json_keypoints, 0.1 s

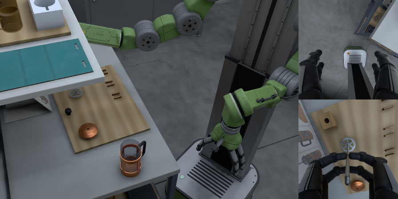R 494 -543 958, 0 -1 -100, -77 64 0, 1, tips 19 -9 130, 18 8 129, -18 6 129, -18 -6 129. L 435 144 987, 1 -2 -100, -2 -100 2, 126, tips 18 74 147, 18 -74 147, -18 -74 147, -18 74 147. Base. Camera 1134 372 1901, -57 -44 -69, -65 76 4
{"right": {"points": [493.5, -542.0, 1077.7, 501.6, -549.5, 957.7, 485.5, -536.2, 957.6], "thumb": [18.5, -8.6, 129.6], "index": [18.4, 8.3, 129.3], "middle": [-18.4, 5.9, 129.0], "ring": [-18.4, -5.9, 129.1]}, "left": {"points": [433.2, 146.3, 1106.5, 433.7, 71.3, 987.7, 436.0, 217.4, 985.4], "thumb": [18.4, 74.0, 146.6], "index": [18.4, -74.1, 146.5], "middle": [-18.4, -74.1, 146.5], "ring": [-18.4, 74.1, 146.5]}, "base": [0.0, 0.0, 0.000]}

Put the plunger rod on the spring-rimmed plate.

{"right": {"points": [497.5, -549.1, 1074.6, 501.7, -559.3, 954.7, 494.4, -540.7, 954.5], "thumb": [18.5, 0.1, 123.7], "index": [18.4, -5.9, 120.7], "middle": [-18.4, -6.2, 120.9], "ring": [-18.4, 6.3, 120.9]}, "left": {"points": [433.5, 145.9, 1106.4, 434.1, 70.9, 987.6, 436.4, 217.0, 985.3]}, "base": [-0.1, 0.0, 0.000]}
